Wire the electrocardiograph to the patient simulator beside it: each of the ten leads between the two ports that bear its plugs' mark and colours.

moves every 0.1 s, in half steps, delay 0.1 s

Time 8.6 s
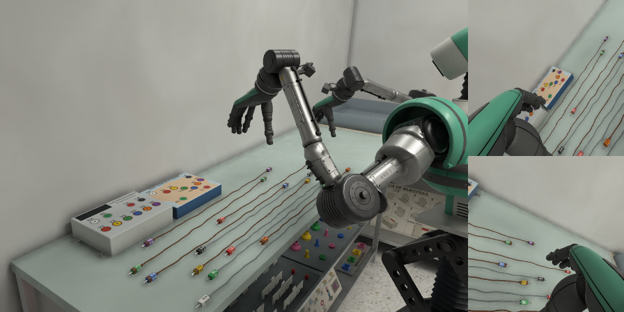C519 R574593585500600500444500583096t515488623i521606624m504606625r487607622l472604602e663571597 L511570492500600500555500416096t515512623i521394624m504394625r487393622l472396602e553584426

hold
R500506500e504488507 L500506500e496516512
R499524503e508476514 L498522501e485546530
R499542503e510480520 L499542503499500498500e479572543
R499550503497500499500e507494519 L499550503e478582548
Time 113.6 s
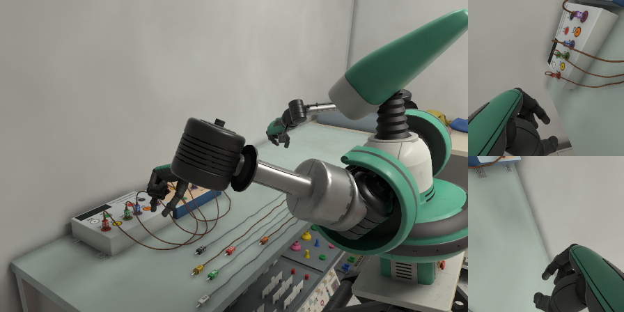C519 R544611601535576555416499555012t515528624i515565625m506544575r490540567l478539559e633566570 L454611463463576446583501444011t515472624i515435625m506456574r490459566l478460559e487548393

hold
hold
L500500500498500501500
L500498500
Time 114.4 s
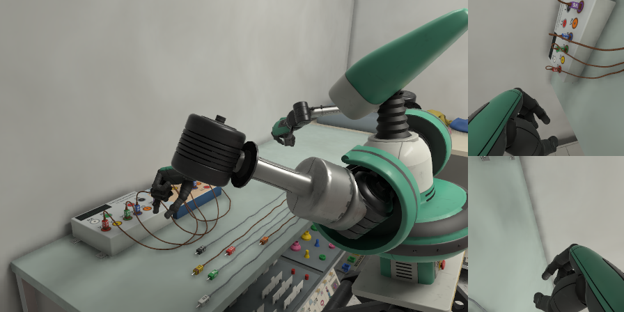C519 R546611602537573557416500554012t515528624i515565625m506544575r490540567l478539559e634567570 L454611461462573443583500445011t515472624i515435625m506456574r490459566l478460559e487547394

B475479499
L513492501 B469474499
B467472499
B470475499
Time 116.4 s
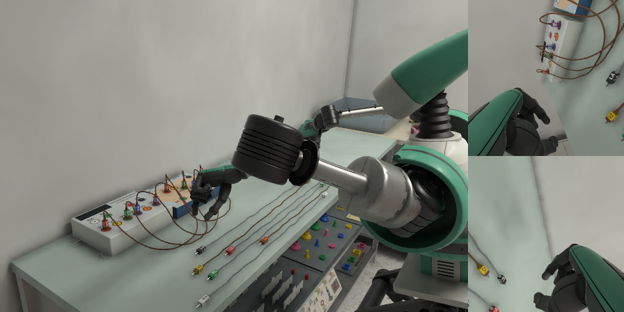C519 R570616604539571559416500555012t515528624i515565625m506544575r490540567l478539559e655568573 L478616464461571441583500445011t515472624i515435625m506456574r490459566l478460559e508550401

R496618501519500489500 L498620504481498511500e471560574
R497614502516498488500e448540510 L499616506483500510500
R497588502513498491500e461540508 L500592503487500509500
R500558500509500496500e473530504 L501558502493500507500
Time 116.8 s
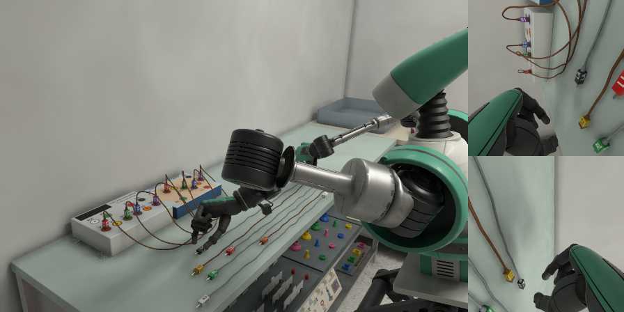C519 R569639605544560567416501554012t515528624i515565625m506544575r490540567l478539559e645575575 L477640464457560433584499445011t515472624i515435625m506456574r490459566l478460559e504561416

R500528500 L500528500
hold
L502500499
hold
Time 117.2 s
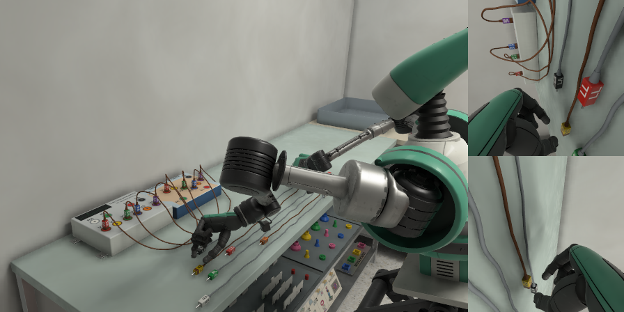C519 R569644605544558569416500555012t515528624i515565625m506544575r490540567l478539559e643576575 L477645464455557432584501445011t515472624i515435625m506456574r490459566l478460559e503564418

hold
L500500500
R502504499 L502506499
R502514499 L500516497500502500500
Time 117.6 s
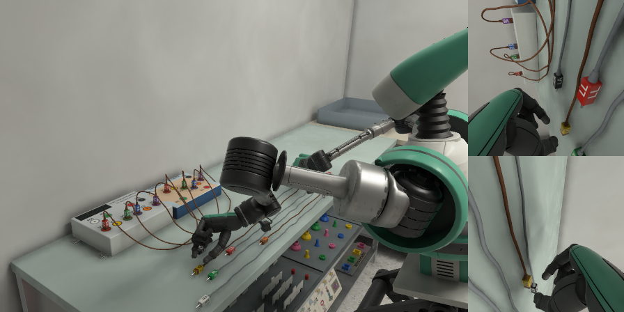C519 R569644605544558569416500555012t515528624i515565625m506544575r490540567l478539559e643577575 L477645464455558432584500445011t515472624i515435625m506456574r490459566l478460559e503564418

R500524500 L502524496
R497526500500498500500 L500526497e496524498
R499524498 L500524500e496528498
R502518499 L499518498e497526495
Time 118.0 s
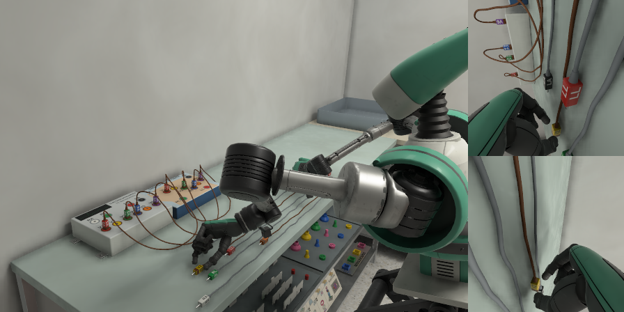C519 R569649605544558569416500554012t515528624i515565625m506544575r490540567l478539559e641578575 L477651464455558432583500445011t515472624i515435625m506456574r490459566l478460559e503568418

R502512499t500505500i500496500 L500512497t500495500i500504500e498516497
Le500508500
R500500500t500505500i500496500
Rt500505500i500495500 Lt501495500i501504500
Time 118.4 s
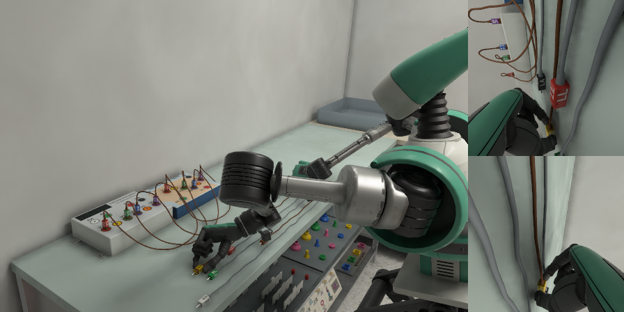C519 R569651605544558569416500554005t515532624i516562625m506544575r490540567l478539559e641578575 L477652464455558432583500445005t515467624i515438625m506456574r490459566l478460559e503570418

Rt500504500i500495500 Li500504500
R500500500t500504500i501495500 Lt501496500
Rt500502499i500497499r500500499 L500500500t501499500i500501500
Rt501507498i501493498m500500498r500500498l501500499 Lt501495498i501505498m500500499r500500499
Rt501511496i501490496m500500497r500500497l501500497 Lt501491497i501509497m500500497r500500497l501500498
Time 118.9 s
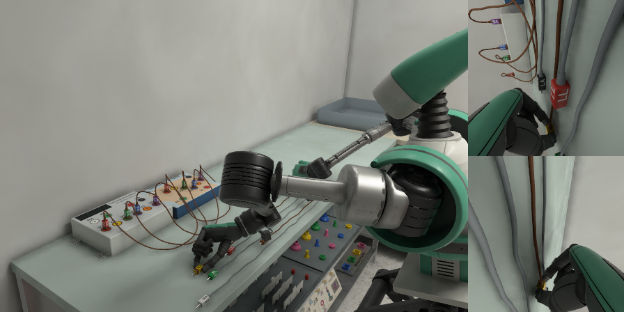C519 R569651605544558569416500554002t515534625i516559626m506544575r490540566l478539559e641579575 L478652464455558432583500445002t514465625i515440626m506456574r490459566l478460559e503570418

Rt501512496i502489496r500500497 Lt502489496i502511496
R499496498t501513496i502488496m500500497r500500497 L501496502t501493498i501507498m500500497r500500497l501500497
R498488497m500500497r500500497l500500498 L502490503t501496499i501504499m500500497r500500497
R497476495m500500497r500500497l500500498 L503476505m500500497l500500498
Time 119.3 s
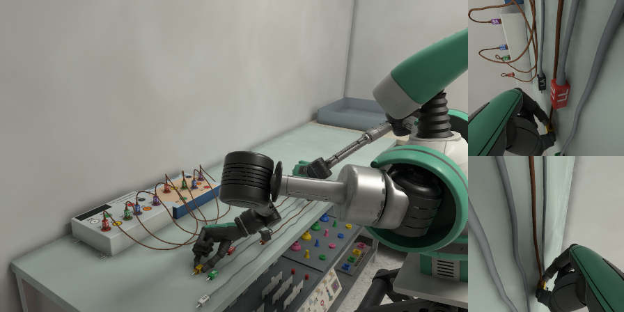C519 R569650605544558569416500554001t515535624i516558625m506544571r490540563l479539556e641578575 L478652464455558432583500445001t515464624i516441625m506456571r490460563l479460557e503570418

R496462491t501512496m500500497r500500497l500501498 L505462507m500500497r500500497l500500498
R486446480490502507500 L500446507510500493500t500496499m500500497r500499498l500499498
R471430466474502516500m500500497r500501497l500501498 L491430504525500483500
R460420457461502525500 L480418499538502473500
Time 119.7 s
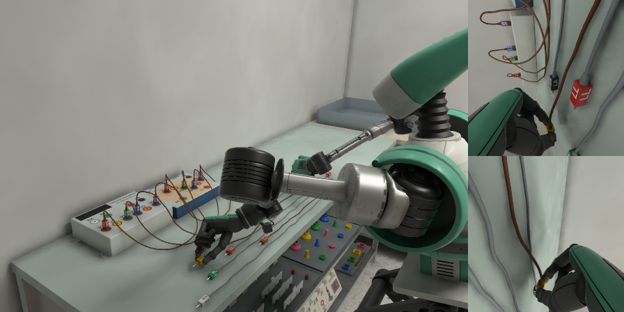C519 R567644603543560567416500554001t515536624i516558626m506544568r490540560l479540554e643577575 L478645466455560433583500444002t515465624i516440625m506456568r490460560l479460554e503567415

R455416451456502531500m500500497r500501497l500501498 L475414496544502469500e518470380
R454418449453502533500e522472497 L474414494549502468500e526482381
R455420451451502535500m500500497r500501498l500501498 L472416495550502467500t501495498i501506498r500499499
R455420453450502533500 L471418494547502467500t501496499i500504499m500500499
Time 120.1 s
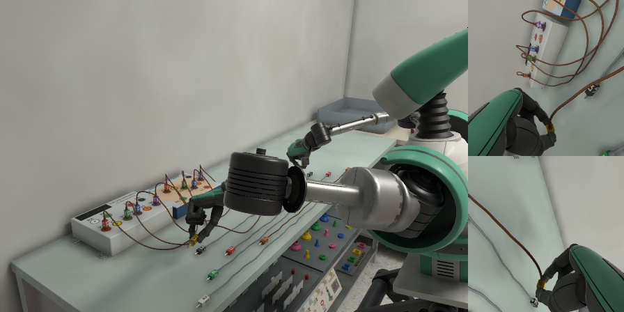C519 R557626591527587541417499555001t515536624i516558626m506544565r490541557l478541552e649570574 L474627466472587459583500444002t515465624i516440625m506456567r490459560l479459554e508561386

R458426454451504532500 L471422494546502468500
R463438462460502526500m500501499r499501500 L477434495540500474500
R475456471472502520500 L482454495529500482500
R485474486484502512500 L490474497516500488500m500500501
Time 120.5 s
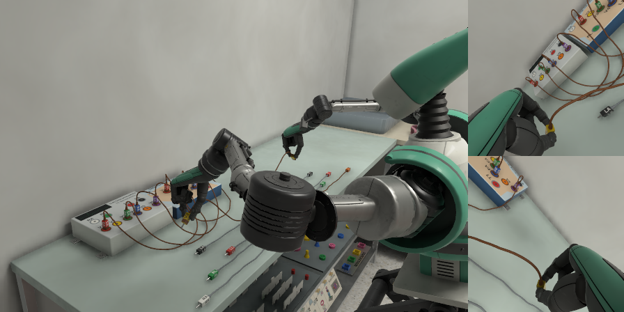C519 R548613581508599512418500557001t515536624i516558626m506545563r490542556l478542551e650568574 L469613466492599488582500443002t515465624i516440625m507456566r490458559l479459554e513564374

R494490495 L496490501
hold
hold
hold
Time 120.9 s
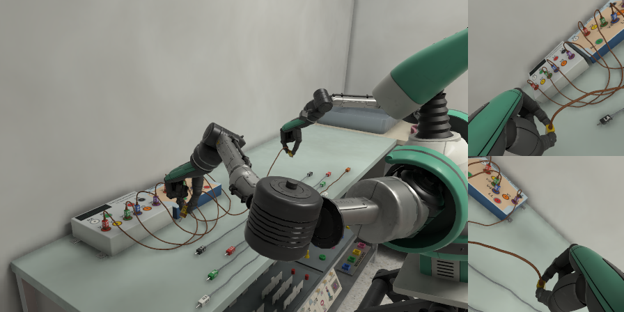C519 R547611579505600507418500558001t515536624i516558626m506545563r490543556l478542551e650568574 L468611467495600493582500443002t515465624i516440625m507456567r490458559l479459554e514565373

hold
hold
hold
hold
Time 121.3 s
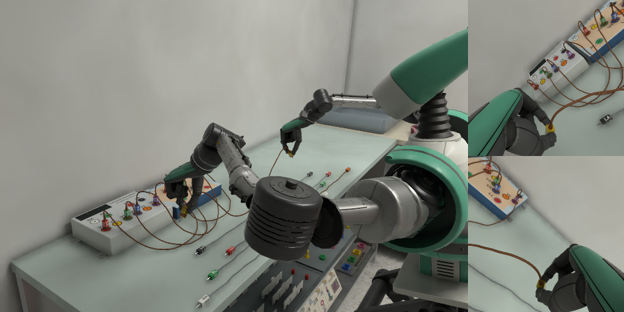C519 R547611579505600507418500558001t515536624i516558626m506545563r490543556l478542551e650568574 L468611467495600493582500443002t515465624i516440625m507456567r490458559l479459554e514565373

B504503500
B511510500
L497500500 B520518500
B527524500
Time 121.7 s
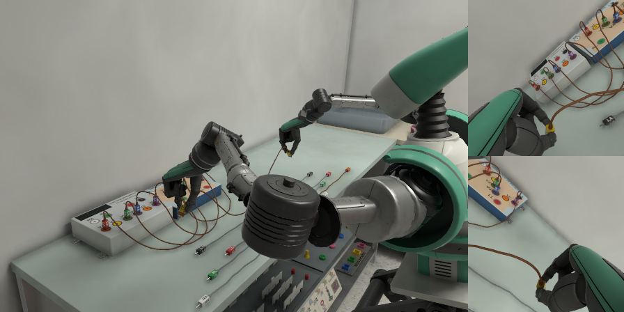C519 R543610579504600507418500558001t515536624i516558626m506545563r490543556l478542551e645568573 L464610466494600493582500443002t515465624i516440625m507456567r490458559l479459554e508565373

B533528501
B535530501
B533529500
R503498500 B528525500
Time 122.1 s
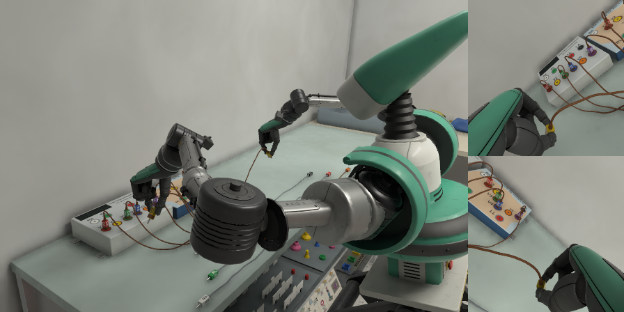C519 R525611577505600507418500557001t515536624i516558626m506545563r490543556l478542551e631568572 L446611464495600493582500443002t515465624i516440625m507456567r490458559l479459554e495565371

B522519500
B514512501
hold
hold
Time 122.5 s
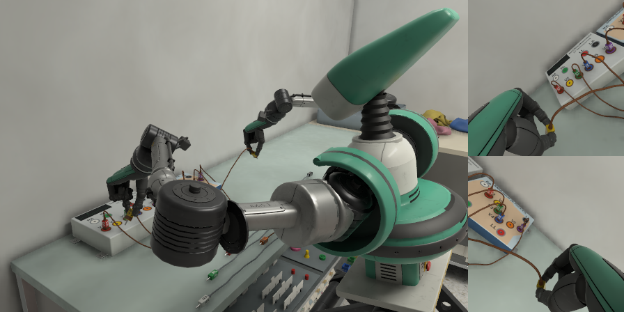C519 R514611576506600507418500557001t515536624i516558626m506545563r490543556l478542551e617568570 L435611463495600493582500443002t515465624i516440625m507456567r490458559l479459554e482565369

hold
hold
hold
hold
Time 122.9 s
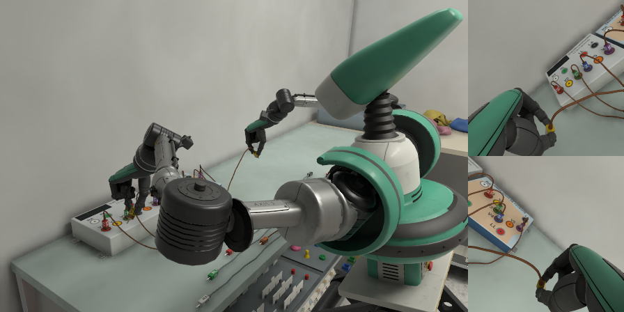C519 R515611576505600507418500557001t515536624i516558626m506545563r490543556l478542551e618568570 L437611463495600493582500443002t515465624i516440625m507456567r490458559l479459554e482565370

hold
hold
hold
hold
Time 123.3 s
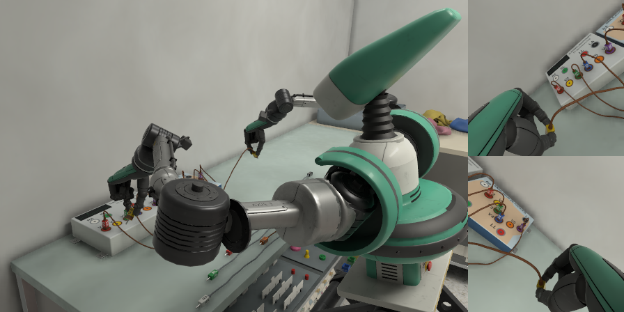C519 R515611576505600507418500557001t515536624i516558626m506545563r490543556l478542551e618568570 L436611463495600493582500443002t515465624i516440625m507456567r490458559l479459554e482565370

Lt500496499i501505499
hold
hold
hold
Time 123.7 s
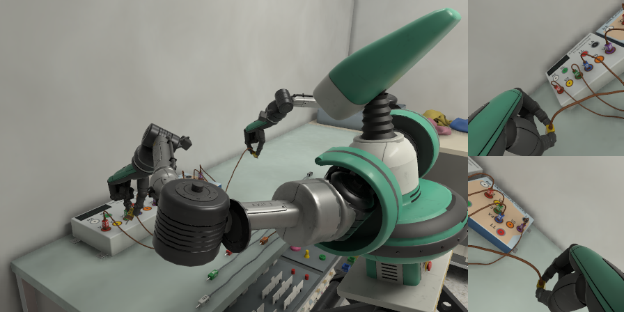C519 R515611576505600507418500557001t515536624i516558626m506545563r490543556l478542551e618568570 L436611463495600493582500443002t515465624i516441626m507456567r490458559l479459554e482565370

Rt502511497
R492500496500500503500 L498500501504502499500
R479500488499500508500 L495498506512506499500
R454498473498500518500 L489498512528512498500
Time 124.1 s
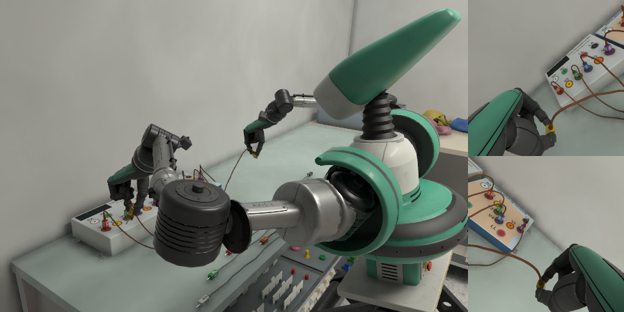C519 R513611575503600507418498557001t516535624i516558626m506545563r490543556l478542551e617568570 L436611464495600496581502442002t515465624i516441626m507456567r490458559l479459554e483565369

R426496457496502529500 L482498523544520496500
R405498445496502537500 L478500528557526494500
R395498441497502541500e441502502 L474500533563528495500t500494498i501506497m500500499
R401500445496500539500 L476498532561526496500t500493498i501507497m500500498r500500499l500500499
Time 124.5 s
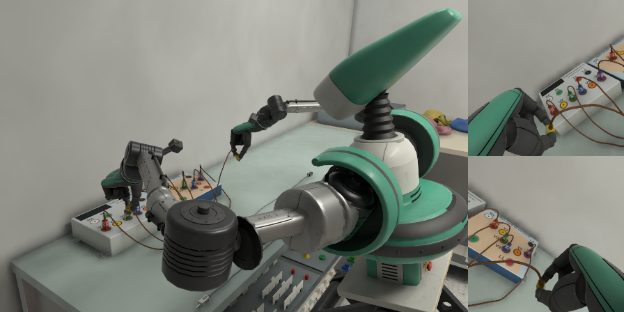C519 R494610564479598504421481558001t516535624i516558626m506545563r490543556l478542551e607569571 L432610471501595532571521433002t514465624i516441625m507456567r490458559l479459554e486571362

R415498455495500535500 L478498528552522498500t501491497i501508497m500500497r500499498l500499498
R426500464496502529500 L480500524545518498500t501490497i501509497
R423502473500502527500 L479502529539516500500t502489497i501510497m500499498r499499498l500499498e489536515
R402506486502500523500 L471506542536514502500
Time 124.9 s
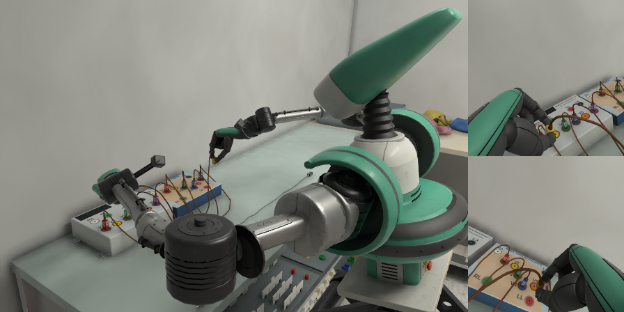C519 R476610556459591502427466560001t516535624i516558626m506545563r490543556l478542551e595572570 L428609478509580560562542434001t514464624i516441625m507455564r490457557l478458552e485576363

R384512505503500518500e410514480 L466514553527510500500
R380520528497500510500e407510472 L462518561513504498500
R397534541482500503500e418514470 L463530558497502485500
R428552543454500498500 L463542548476500463500
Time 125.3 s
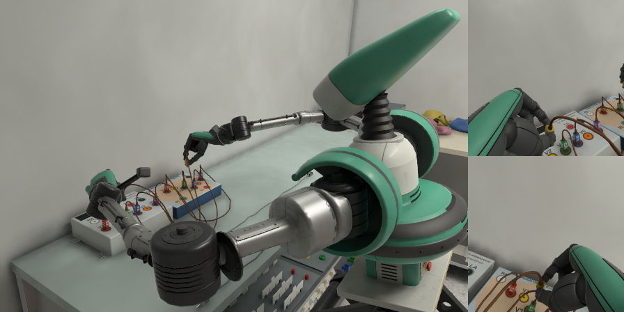C519 R453615559453588498430464561001t516535624i516558625m506545563r490543556l478542551e577575565 L421614489515573567561546436001t514464624i516441625m507455563r489457556l478458551e478582375

R455566541436502496500 L464554535463500448500
R472568534434502497500 L466556524460498447500
R481558525447502498500 L475552517469498459500
R490536514472500498500t500512496 L487534506482498478500
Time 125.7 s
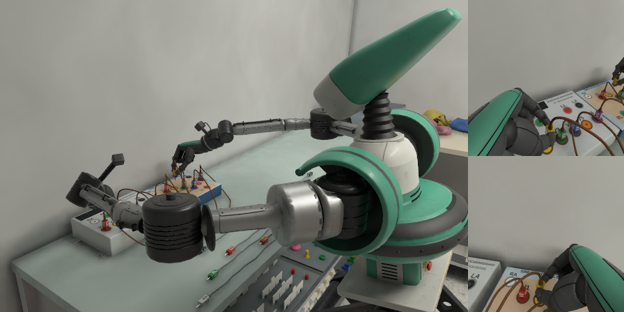C519 R446626563455582464429492570002t516535625i516558625m506545563r490543556l478542551e571580562 L415624494540577550570510429001t514464624i516441625m507455563r489457556l478458551e472580391

R499518506 L497518500t502492497i501508497m500500499
Lt502495499i501505499
R504502502501502502500 Lt502496499i501504499m500501501r500500501l501501501
R502502503 L500498500m500501503r500501502l501501502
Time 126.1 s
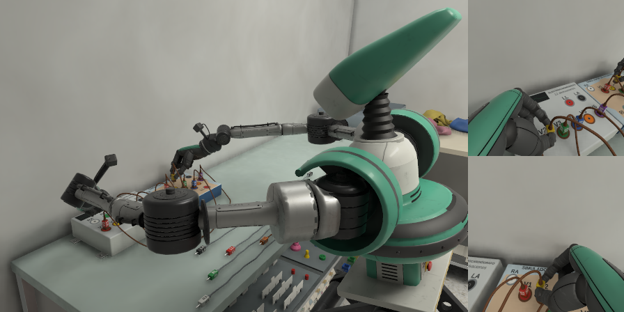C519 R445630564456580458429498570001t517535624i516558626m506545563r490543556l478542551e569584561 L415628494544577547571502429002t515465624i516441625m507455563r489457556l478458551e471580398

hold
Lm500500503
hold
R500504500502500499500 L498502501498500497500
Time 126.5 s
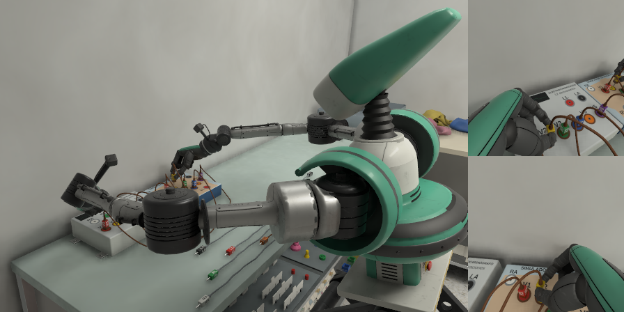C519 R445630564455579459430497571001t517535624i516558626m506545563r490543556l478542551e569584561 L415628494544577547571502429002t515465624i516441625m507456566r490458558l478459553e471580398

R500510500505500497500 L497506502495500493500
R500514500504498495500 L497510502495500493500
R500514500 L498508501
R500512500502500499500 L500508500497500500500
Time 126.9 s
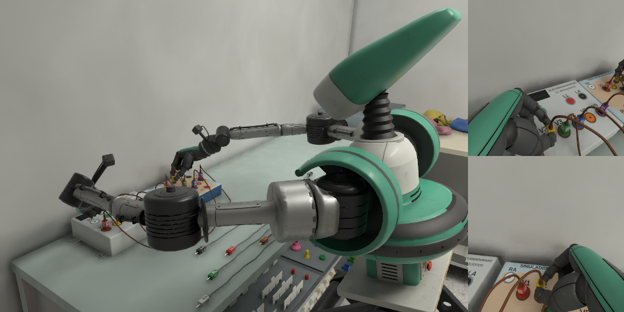C519 R445632564458581460429498570001t517536624i516558626m506545563r490543556l478542551e568584560 L414629495547576545571498429002t515465624i516441625m507456567r490458558l478459553e471580400

R501510502 L500508500
R501508502 L500508500
R501508502 L500506500t500494498i500505498r500500501l500500501
R502506499505500494500 L503504500491500509500t501493498i501506498
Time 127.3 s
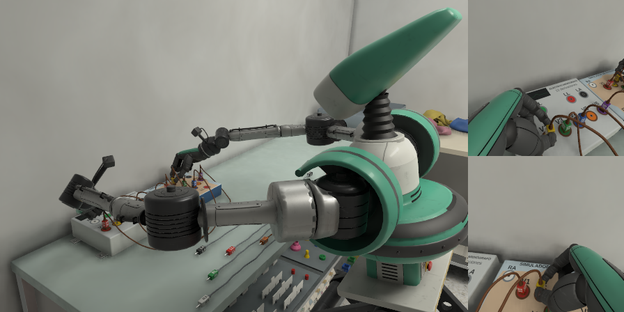C519 R445633564458582461429497571001t517536624i516558626m506545563r490543556l478542551e567585559 L414630495546577544571498429002t515465624i516441625m507455566r490458559l478459553e471581401

R500504497514500485500 L504502502479500519500t501492498i501507498m500500499r500500499l501500500
R499502498522500480500 L505498504472500530500t501491498i501509498m500500498r500499498l500500498
R498502497523500477500 L506496505470502531500m500500497l500499498
R499500498517502483500 L503496505479502522500t500495499i500505499m500500499
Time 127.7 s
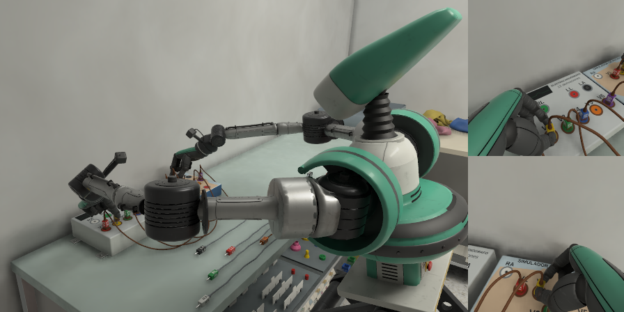C519 R445634564467589470429497571001t517536624i516558626m506545563r490543556l478542551e564583558 L414631495534588532571498430001t515464624i516441625m507455565r490458558l478459552e471576400

L502498503490500510500l501500501
L500500500m500500502r500501501
Lr500501502
hold
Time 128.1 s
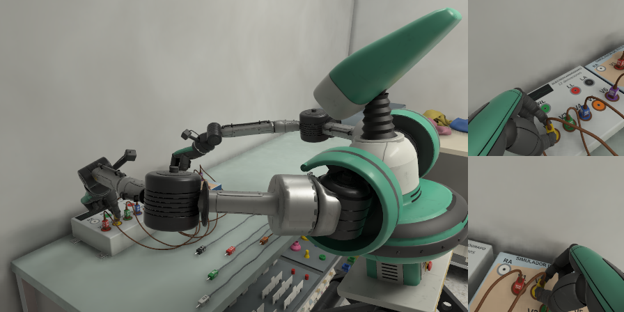C519 R445634564471593476430497571001t517536624i516558626m506545563r490543556l478542551e561581556 L414631495528593525571498429002t515465625i516441626m507455565r490458558l479459553e471572401

hold
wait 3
Rt500520493i503480492m500499501l501500501 Lt501491497i501509497m499501501l500500501
R501504502t502530486i506471485r500500501 Lt501486495i502513495m499500500r500500499l501500500
Rt502532485i506469484 L501502502t502485495i503514495m500500498r500499498l500500499
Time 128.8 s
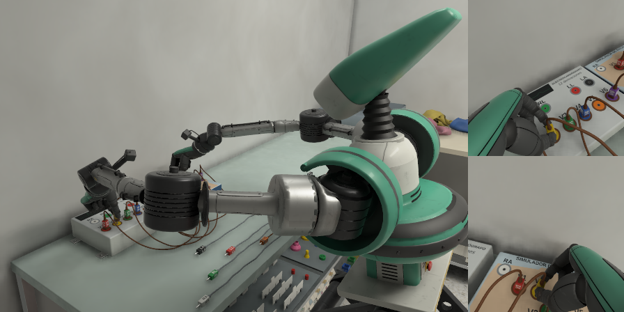C519 R445634564471593476430497571000t517536624i516558625m506545563r490543556l478542551e561581556 L414631495528593525571498429001t515464624i516441625m506456566r490458559l478459554e471572401

R501506502r500501500e497496500 L500504503t502484495i503515495l500499498
R501510502m500501499r500501499l500500499 L500508500m500499498r500499498
R500514500 L500512500t502483494i502516494m500499498
R500518500 L500514500t502480493i502520492l500500499
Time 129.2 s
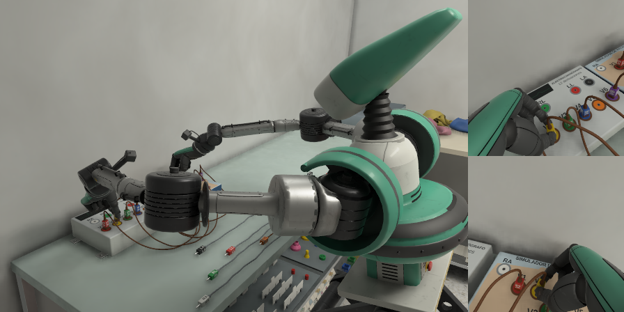C519 R445634564471593476430497571000t517537624i516558625m506545563r490543556l478542551e561580556 L414632495528593526571498429001t515464624i517441626m506455564r490457557l478458552e471573401

L500512503t503477491i503523490m500500499
R501512502 Lt503474489i504525488r500500499
Lt504472487i506528486
L500508500t504469485i506530484
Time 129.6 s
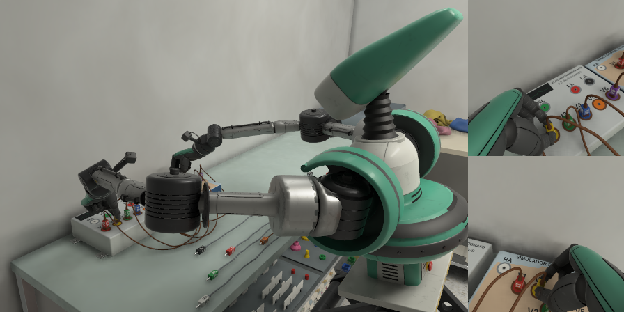C519 R445635564471592476430496571000t517537624i516558625m506545563r490543556l478542551e561580555 L414632495528592526571498430000t515463624i517442625m507455563r490457556l478458551e471573401

L500508500
Rt503532484i506468483 Lt504468484i506531483
Rt503535482i507465481 Lt505465482i507534481
Ri507465480
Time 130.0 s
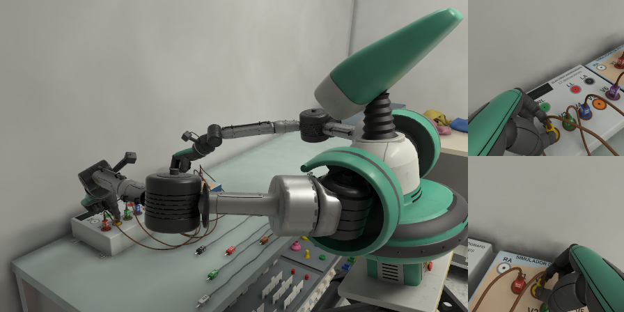C519 R445635564471592476430497571000t517537624i516558625m506545563r490543556l478542551e561581556 L414632495528592526571498430000t515463624i516442625m507455563r490457556l478458551e471573401

R500512500
R500514500 L500510500
R500516500 L500514500
R501520502 L500518500
R501524502 L500522500
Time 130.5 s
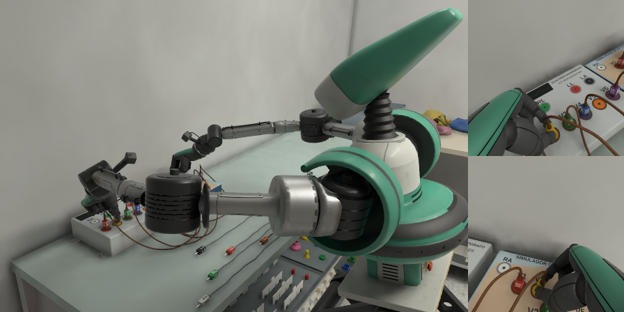C519 R445635564470592476430496571000t517537624i516558625m506545563r490543556l478542551e561581556 L414633495528592526571499430000t515463624i516442625m507455563r490457556l478458551e471574401

R501528502 L500524497e498498504
R502532499 L500524497t505464481i507535480e498502501
R500532500 L500526500e500502503
R501530502 L502528499e498508501
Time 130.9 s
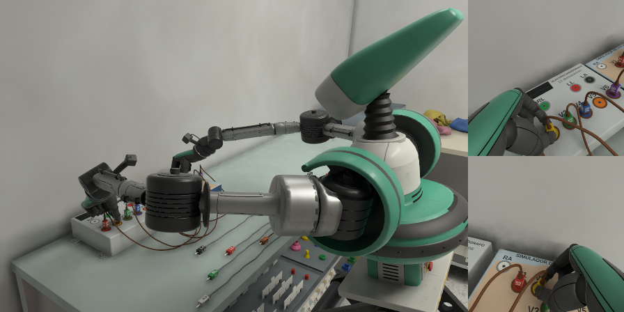C519 R445637564470592476430496571000t518537624i516558625m506545563r490543556l478542551e561582556 L414634495527592527571499430000t515463624i516442625m507455562r490457556l478458551e471573401

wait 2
R500528500
L500526500
R500520500 L500518500
R500510500t502535482 L500508500
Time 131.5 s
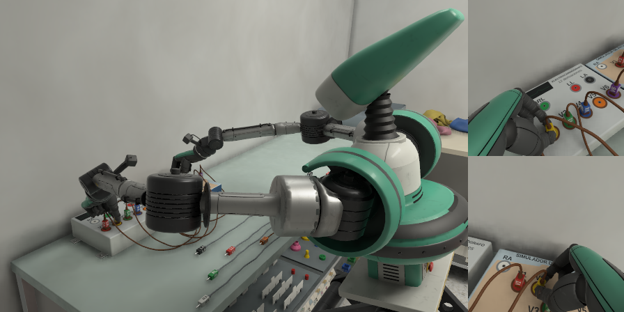C519 R445637564470592476430495571000t518538624i516558625m506545563r490543556l478542551e561582556 L414634495527592527571499430000t516463624i516442625m507455562r490457556l478458551e471573401

R500506500t501529486i506469484m500499501r500499501l500499501 L500504500t504470486i506530485m500501502r500500501l501500501
Rt499512495i502486494m500499505r500500503l500499503 Lt501487494i502514494m500503504r500500503
Rt498495500i500503499m500499506r500498508l500499505 Lt500504499i500497499m500501509r500502508l501503506
Rt497491501i499507500m500499509r500498505l501498505 Lt500508500i499493500m500501510r500502506l501502505
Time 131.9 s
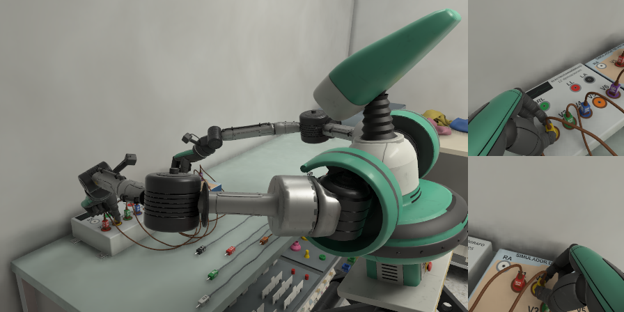C519 R445636564471593476430496571000t518537624i516559625m506544565r490543558l478541552e562581556 L414633495528593526571498429000t515464624i516441625m507457565r490458558l478458552e471573401

Rt497490500i499507500r500499503l501499503 Lt500509501i499492501m499499509l500501504
R500500500t497491501i499506501m500500505r500500502l500500502 Lt500507501i499494501m499499507r500500504l500500502
Rt498494500i500502500r500500502l500500502 Lt500503500i500499500r500500505l500500502
Rt498497500i500499500r500500502 Lt500499500
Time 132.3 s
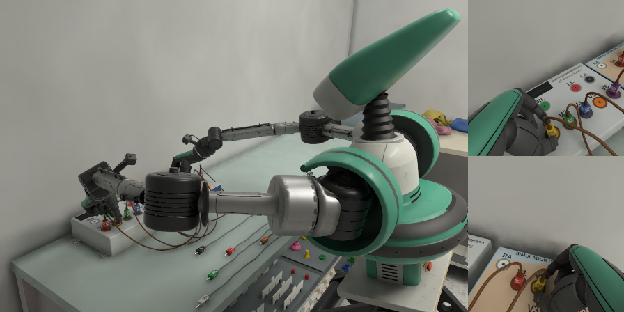C519 R445637564471593476430497571013t515527624i515566625m506544573r490541563l478540557e562582556 L414633495528593525571498429013t515472624i515433626m506456575r490459563l478461557e471573401

Rr500500502 L502506499t500499500r499500506l500500502
Rt499500500i500499500l501500501 L502506499r499500506
Rt500501500r500499501
R500498500t500502500l501500501 L502504499m500500499r500500504
